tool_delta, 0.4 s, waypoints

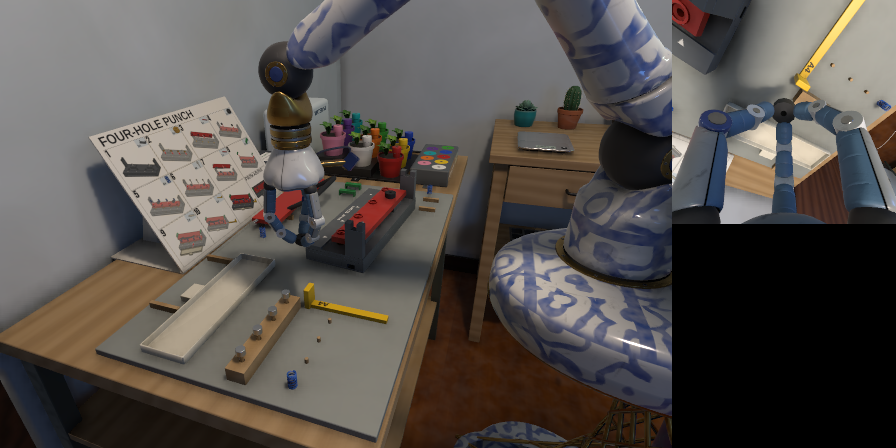R -69 320 599, 0 100 -1, -30 0 -95, 18, tips 0 -20 146, 17 10 146, -10 6 146. Base. Camera 453, -1 45 89, 100 3 0

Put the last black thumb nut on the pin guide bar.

R539388488500500448485t500512495i485490492m514491491
